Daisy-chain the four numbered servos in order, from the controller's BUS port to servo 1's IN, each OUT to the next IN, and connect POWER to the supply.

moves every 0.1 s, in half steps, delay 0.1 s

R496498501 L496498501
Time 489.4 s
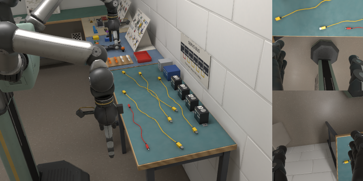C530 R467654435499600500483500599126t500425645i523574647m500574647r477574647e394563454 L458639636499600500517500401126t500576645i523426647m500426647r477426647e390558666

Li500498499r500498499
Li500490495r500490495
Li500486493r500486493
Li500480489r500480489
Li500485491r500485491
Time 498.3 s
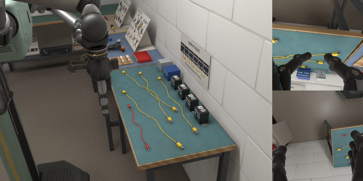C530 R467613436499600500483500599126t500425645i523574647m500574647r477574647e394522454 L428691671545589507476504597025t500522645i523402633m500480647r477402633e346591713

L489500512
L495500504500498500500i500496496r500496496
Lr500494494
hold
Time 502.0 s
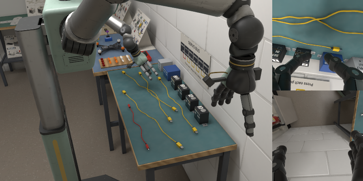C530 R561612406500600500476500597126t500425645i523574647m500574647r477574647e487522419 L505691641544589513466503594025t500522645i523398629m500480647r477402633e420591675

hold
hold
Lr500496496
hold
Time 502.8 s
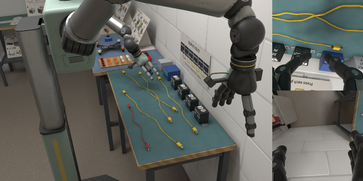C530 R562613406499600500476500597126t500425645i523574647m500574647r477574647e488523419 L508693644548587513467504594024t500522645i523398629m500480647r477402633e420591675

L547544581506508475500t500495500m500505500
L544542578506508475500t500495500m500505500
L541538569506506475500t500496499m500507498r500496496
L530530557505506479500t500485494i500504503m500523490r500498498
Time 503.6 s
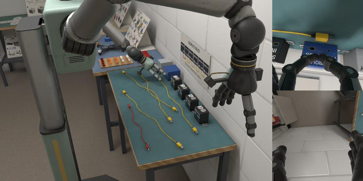C530 R562613406499600499476500597126t500425645i523574647m500574647r477574647e488523419 L523707668569571513476505597000t500510643i523399630m500495644r477403634e422600673

Lm500493503
L501502502
L511514507
L522528509
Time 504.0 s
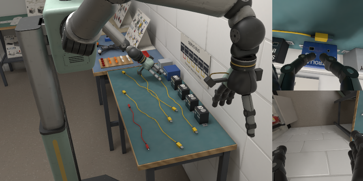C530 R562613406499600500476500597126t500425645i523574647m500574647r477574647e488522419 L524707668569571514476505597007t500513645i523397629m500489647r477404634e422600673

L520534508
L508532506
L501528502
L495522498
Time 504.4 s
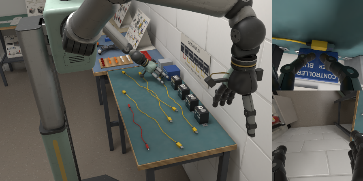C530 R562613406499600499476500597126t500425645i523574647m500574647r477574647e488523419 L527715670569571513476505597007t500513645i523397629m500488647r477404634e427605670

L482512496
L468504492e491494503
L456502490500500500500e486488507
L452502489
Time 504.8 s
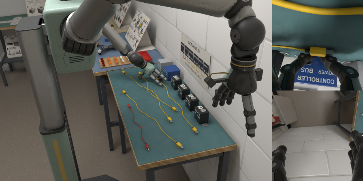C530 R562613406499600500476500597126t500425645i523574647m500574647r477574647e488522419 L523716669570571514476505597007t500513645i523397629m500488647r477404634e426607670

L450502490t500501500
L452502489
L452502489
L452502489
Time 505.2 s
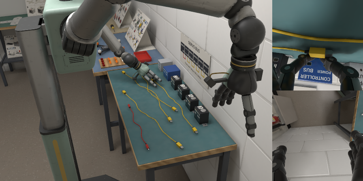C530 R562613406499600500476500597126t500425645i523574647m500574647r477574647e488523419 L514716666570570514476505597008t500513645i523397629m500488647r477404634e421604671

L450502490
L454498488
L464486493
L478470497
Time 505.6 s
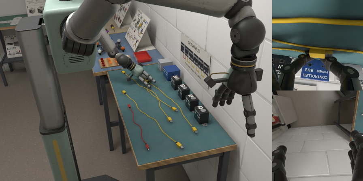C530 R562613406499600500476500597126t500425645i523574647m500574647r477574647e488523419 L505716664569571514476505597008t500514645i523397629m500488647r477404634e416602672

L489460498m500500499
L497458497
L499472498
hold
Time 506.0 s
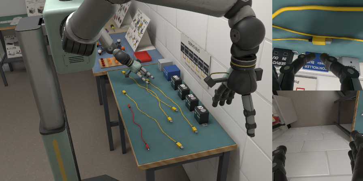C530 R562613406499600499476500597126t500425645i523574647m500574647r477574647e488523419 L503708664569571514476505597008t500514645i523397629m500488646r477404634e412596674

Lm500500501
hold
L501500502
L516508509
L531518517
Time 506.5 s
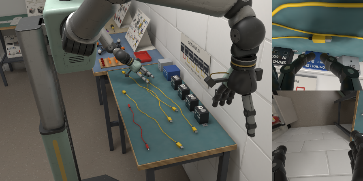C530 R562613406499600499476500597126t500425645i523574647m500574647r477574647e488523419 L503708664569571514476505597008t500514645i523397629m500488647r477404634e411595674

L528528514
L516532509
L506530504
L496522499
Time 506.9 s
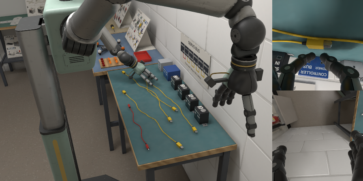C530 R562613406499600499476500597126t500425645i523574647m500574647r477574647e488523419 L509715667569571513476505597008t500514645i523397629m500488647r477404634e416601673

L479512495
L466504493
L454504490
L452500489
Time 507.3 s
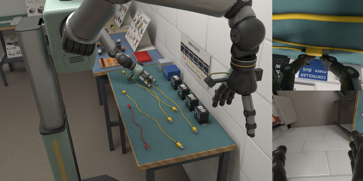C530 R562613406499600500476500597126t500425645i523574647m500574647r477574647e488523419 L505716666570570514476505597008t500514645i523397629m500488647r477404634e416602672

L459488491
L473472495m500500499
L482464496
L493458498
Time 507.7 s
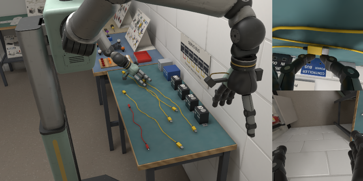C530 R562613406499600500476500597126t500425645i523574647m500574647r477574647e488523419 L498713664569571514476505597008t500514645i523397629m500488647r477404634e411598673

L500472500
L501488502
hold
hold
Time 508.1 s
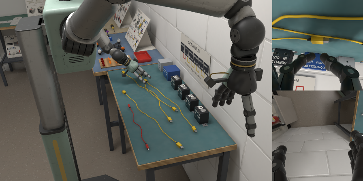C530 R562613406499600500476500597126t500425645i523574647m500574647r477574647e488523419 L498708664569571514476505597008t500514645i523397629m500488646r477404634e409594674

L499498498492486503500t500502500m500497500
L501498497485474505500t500506500m500494500
L502498495481470507500t500508500m500492500
L501498496481472507500
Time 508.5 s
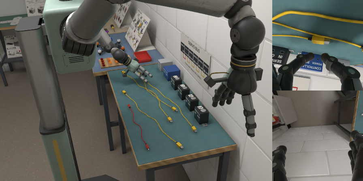C530 R562613406499600499476500597126t500425645i523574647m500574647r477574647e488523419 L498708664566573517464511593014t500517645i523397629m500485646r477404634e409594674

L501498497481472507500
L502498499480472505500
L501496497482472502500e513496502
L501498496482472502500
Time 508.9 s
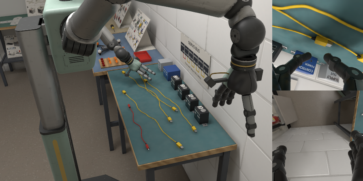C530 R562613406499600499476500597126t500425645i523574647m500574647r477574647e488523419 L499708664559578519444522580024t500522645i523397629m500480646r477404634e410594674

L501498497481474500500
L499498498481476500500
L500498500482476498500
L501498497484474497500
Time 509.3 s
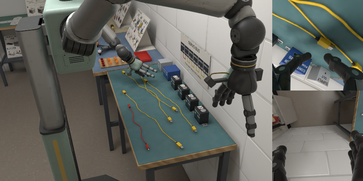C530 R562613406499600499476500597126t500425645i523574647m500574647r477574647e488523419 L499708663555581519430532564025t500522645i523397629m500480646r477404634e411593674

L501498497484474497500
L501498497487472498500
L501498497494468500500
L501498496499468503500
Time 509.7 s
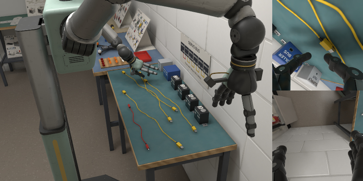C530 R562613406499600500476500597126t500425645i523574647m500574647r477574647e488523419 L500708663552582522419539544025t500522645i523397629m500480646r477404634e412593674

L502500495502466506500
L502500493506464511500
L504498494509466514500
L504498494509466514500
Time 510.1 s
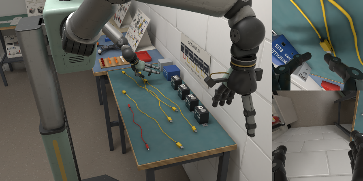C530 R562613406499600499476500597126t500425645i523574647m500574647r477574647e488523419 L500708662540584537409534522025t500522645i523397629m500480646r477404635e418598673

L503498497507466514500
L503498497508466516500
L503500497506464517500e583556459
L503500497504464518500
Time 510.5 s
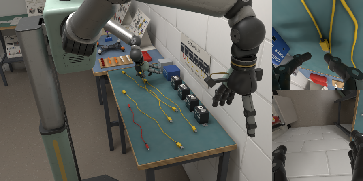C530 R562613406499600499476500597126t500425645i523574647m500574647r477574647e488523419 L501707661520585549403524500025t500522645i523397629m500480646r477404635e430607669

L503500497504468518500e589528459
L502502493503474516500e603486467
L503498497503472516500e617450470
L503496501501468516500e616440462
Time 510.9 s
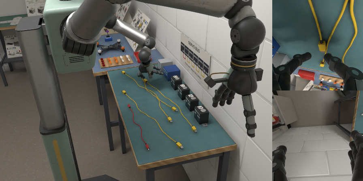C530 R562613406499600499476500597126t500425645i523574647m500574647r477574647e488522419 L502708660500585553403513478025t500522645i523397629m500480646r477404635e449612661

L503496503501472515500e593454462
L501496504501484510500
hold
hold
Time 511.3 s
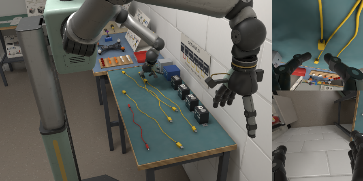C530 R562613406499600500476500597126t500425645i523574647m500574647r477574647e488523419 L502707661484584553407505463025t500522645i523397629m500480646r477404635e467603655

hold
hold
hold
hold
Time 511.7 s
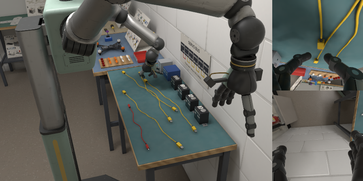C530 R562613406499600500476500597126t500425645i523574647m500574647r477574647e488523419 L502707661484584552407505463025t500522645i523397629m500480646r477404635e467603655

hold
hold
L492514501499494498500e512496492
L488528502499488498500e516500486
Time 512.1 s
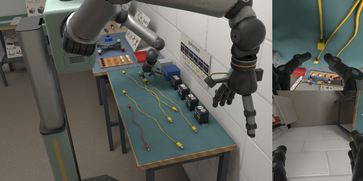C530 R562613406499600500476500597126t500425645i523574647m500574647r477574647e488523419 L502708661483584552407505462025t500522645i523397629m500480646r477404635e467603655

L492530503499490498500e514510485
L496526499
L496522501
L498518501
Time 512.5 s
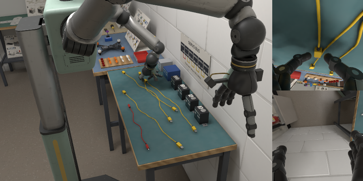C530 R562613406499600500476500597126t500425645i523574647m500574647r477574647e488523419 L501714661481584551410506457025t500522645i523397629m500480646r477404635e469604653

hold
hold
hold
L498502501
Lt500499500m500501500r500494495
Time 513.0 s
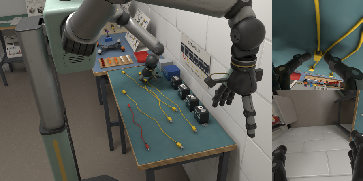C530 R562613406499600500476500597126t500425645i523574647m500574647r477574647e488523419 L501716661481584551410506457024t500522645i523397629m500480646r477404635e470605652

Lt500496500m500504500
L497502503
Lt500496500m500504500r500497497
Lt500495500m500504500
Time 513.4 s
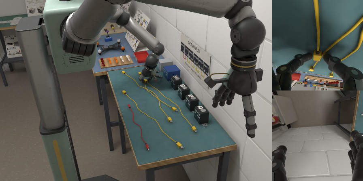C530 R562613406499600500476500597126t500425645i523574647m500574647r477574647e488523419 L500716661481584551410505457020t500520645i523397629m500483646r477398630e469605652

L499502503m500504500
Lt500495500m500504500
Lt500495500m500504500
Lt500494499m500499500
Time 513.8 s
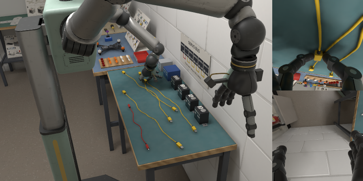C530 R562613406499600500476500597126t500425645i523574647m500574647r477574647e488523419 L500716661481584551410505457015t500519645i523397629m500486646r477401632e469605652

Lt500494499
L499500503t500486494i500502501m500519491r500498498
L499484503t500474487i500504504m500537478r500501501
L499466503500502500500t500471483i500506505m500543471r500504503e503472509
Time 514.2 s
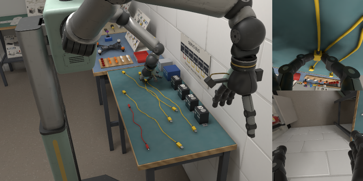C530 R562613406499600500476500597126t500425645i523574647m500574647r477574647e488523419 L500715661481584551410505457011t500515645i523399630m500487646r477401633e469605652

L500456500502512499500t500477488i500506505m500536479r500507505e505458513
L501456497501524497500t500483492i500506505m500528486r500508506e496460518
L503472497501532497500t500486493i500506505m500524488r500507505
L504488501501536497500i500507505r500507504
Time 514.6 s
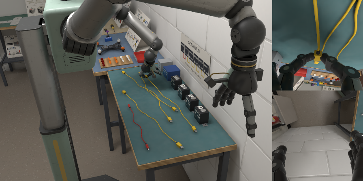C530 R562613406499600500476500597126t500425645i523574647m500574647r477574647e488522419 L502707661489584553405507469010t500514644i523405636m500487646r477408638e469598656

L504496501499538498500m500525488r500503502
L504498501499536498500t500483492m500527486r500503502
L504498501501538497500t500484493i500504502m500526487r500504502
L506498500501538497500t500485493i500504502m500525488r500503501
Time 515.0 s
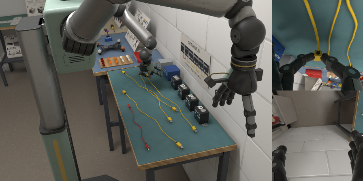C530 R562613406499600500476500597126t500425645i523574647m500574647r477574647e488522419 L503706661505584554400508496010t500515644i523411640m500487646r477413641e464595660

L504496501501538497500t500483492i500504502m500527486
L504496501499536496500i500504502r500503501
L504498499499536496500t500484493i500505502m500526487r500505502e455486528
L504498501499538496500t500482491m500529484r500506503e440494529
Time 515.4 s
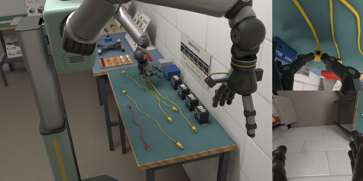C530 R562613406499600500476500597126t500425645i523574647m500574647r477574647e488522419 L505706661521583551403510524010t500515644i523416643m500487646r477417643e457591665

L505496502499538496500t500478489i500504502m500534480e435496527
L505496502499538496500t500475487i500503501m500538476e435492527
L504498501499538496500t500472484m500541471e438496521
L504498501499538498500t500470482m500545467e438502517
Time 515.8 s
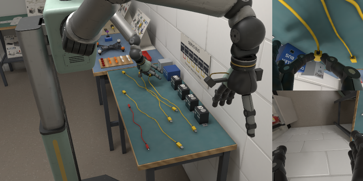C530 R562613406499600500476500597126t500425645i523574647m500574647r477574647e488522419 L507705660536583542414511550009t500514644i523421645m500488646r477422645e444590671

L506496500497538499500t500468480m500546464
L507496502497538497500t500469481e455498509
L507498502497538497500
L505498502499538496500t500472484i500501501m500543469
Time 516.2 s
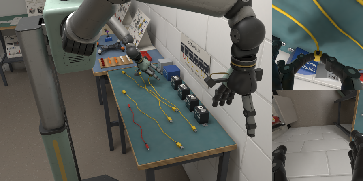C530 R562613406499600500476500597126t500425645i523574647m500574647r477574647e488522419 L509705660547583530432513572009t500514644i523422645m500488646r477422645e432589674

L506498500499538496500m500542470r500501500
L506498500497538499500t500478489i500502501m500536478r500502500
L507498502497538499500t500483492i500503501m500529484r500503501
L511502502500538500500t500486494i500502500m500525488r500501500e489508499
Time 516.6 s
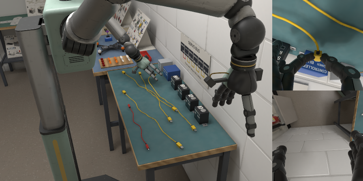C530 R562613406499600500476500597126t500425645i523574647m500574647r477574647e488523419 L511705660554583514455515588009t500514644i523423646m500487646r477424646e426588675

L523514505507532502500i500499500r500499500
L534526507511526502500
L541528507514514504500
L534528505516504505500
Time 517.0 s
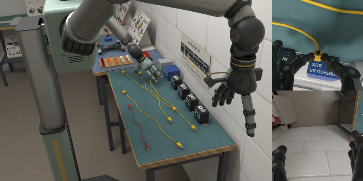C530 R562613406499600499476500597126t500425645i523574647m500574647r477574647e488522419 L517709661555583506475509596010t500515644i523423646m500487646r477423646e429590674

L518516502t500484493m500527486r500499500
L504504501t500485494m500525487
Li500500499
hold
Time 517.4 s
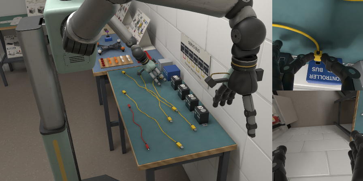C530 R562613406499600500476500597126t500425645i523574647m500574647r477574647e488522419 L521712662554584511476503597010t500515644i523423646m500487646r477422645e435593673

hold
hold
Li500493497r500493496
Li500484492r500482489
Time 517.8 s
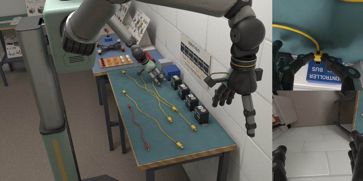C530 R562613406499600500476500597126t500425645i523574647m500574647r477574647e488522419 L521712662554584511476503597010t500515644i523423645m500487646r477422645e435593673

Li500480488r500480488
Li500481487r500481487
Li500486489r500488491
hold
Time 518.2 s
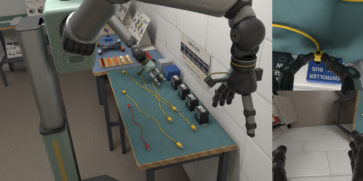C530 R562613406499600499476500597126t500425645i523574647m500574647r477574647e488522419 L521712662554584511476503597010t500515644i523402633m500487646r477401632e435593673

hold
Li500499499
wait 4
L496498501
hold
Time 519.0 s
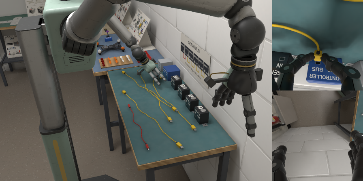C530 R562613406499600500476500597126t500425645i523574647m500574647r477574647e488522419 L521712662554584511476503597010t500515644i523397628m500487646r477398630e435593673

hold
hold
hold
L508498506499504503500
L518498511495508504500
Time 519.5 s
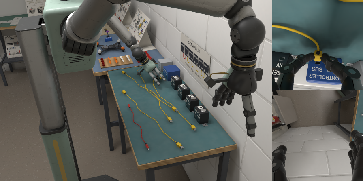C530 R562613406499600500476500597126t500425645i523574647m500574647r477574647e488522419 L521712662553584511476503597010t500515644i523397628m500487646r477398630e435593673

L518498511495506504500
L515500507497504503500
L514500504
L514498504
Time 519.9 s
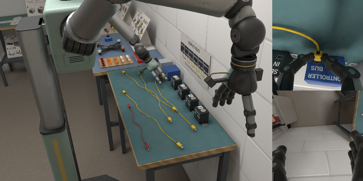C530 R562613406499600499476500597126t500425645i523574647m500574647r477574647e488522419 L525712664552585506480505598010t500515644i523397628m500487646r477398630e438593672

L514498504
L514498504
L516498503
L518496504
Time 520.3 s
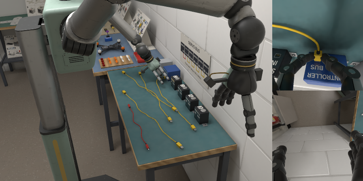C530 R562613406499600500476500597126t500425645i523574647m500574647r477574647e488522419 L528712665551586506480505598010t500515644i523397628m500487646r477398630e440594671

L521498505
L523496505
L520496504
hold
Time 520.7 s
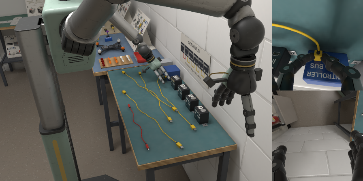C530 R561613406499600500476500597126t500425645i523574647m500574647r477574647e488522419 L530712665551586506480505598010t500515644i523397628m500488646r477398630e442594671

L514496504
hold
L511496502
L501498502e500496500
L490498501e497492503
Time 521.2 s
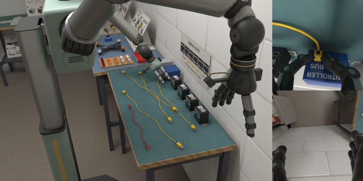C530 R562613406499600500476500597126t500425645i523574647m500574647r477574647e488523419 L529712665551586506480505598010t500515644i523397628m500488646r477398630e442594670

L489498499e497494503
Le496500501
hold
hold
